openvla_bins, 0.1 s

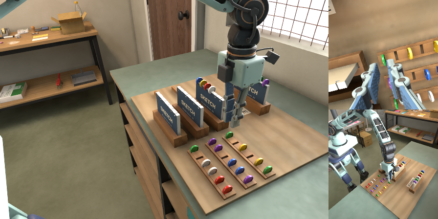R 190 23 596, 7 83 56, 41 49 -77, 17. Base. Camera 457, -7 -82 -56

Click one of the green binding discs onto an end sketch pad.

129 132 130 128 128 128 31 128 128 128
